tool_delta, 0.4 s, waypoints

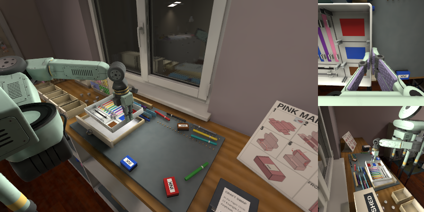R -157 448 593, 7 100 4, 75 -2 -66, 3. Base. Camera 563, 0 54 84, 100 0 0

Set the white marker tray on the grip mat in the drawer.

R497498500502500493497 B500500500
